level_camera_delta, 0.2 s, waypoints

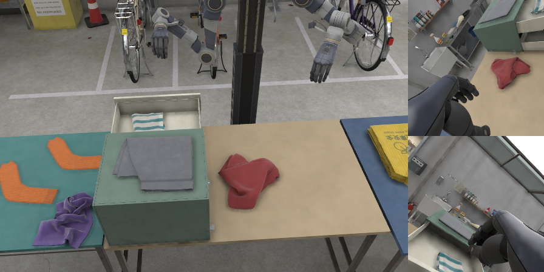R -204 928 1453, 4 75 -66, 4 -66 -75, 0, tips 15 42 124, 21 51 126, 4 50 125, -13 51 122, -28 53 110. L 467 939 1298, 0 100 0, 53 0 85, 59, tips 15 -10 124, 21 -84 125, 4 -84 126, -13 -85 122, -28 -87 110. Base. Camera 2181, -2 71 70, 100 2 0

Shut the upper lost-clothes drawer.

R500512500500500500501t501504499i500498500m500500500r500500500l500500500 L500512500500500500501t500500500i500500500m500500500r500500500l500500500 B500500500
